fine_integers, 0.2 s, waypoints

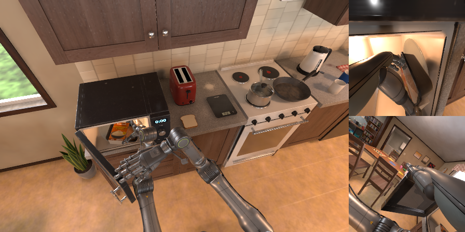R 478 262 1128, -10 45 -89, -23 86 46, 35, tips 66 124 88, 32 171 115, 5 183 121, -21 172 116, -47 145 104. L 823 325 1021, 24 77 -59, -95 32 4, 114, tips 18 25 141, 25 -130 144, 6 -125 149, -15 -123 145, -34 -122 123. Camera 118 207 1952, 62 -16 -77, -25 -97 0
47781,26186,112819,3898,-29820,-7352,3531,6612,12380,8849,3197,17099,11508,537,18282,12122,-2094,17223,11584,-4663,14471,10366,82260,32514,102079,-13249,18817,7161,11420,1791,2478,14068,2477,-13007,14375,613,-12463,14929,-1470,-12305,14487,-3379,-12190,12303

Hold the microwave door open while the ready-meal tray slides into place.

47841,26175,112539,3900,-29911,-7045,3207,6650,12381,8893,3155,16757,11896,541,17990,12426,-2095,17130,11749,-4765,14704,9956,84104,32470,101023,-12572,19084,6809,11420,1368,1429,14351,2461,-11784,14779,498,-11435,14989,-1474,-12302,14491,-3378,-12192,12312
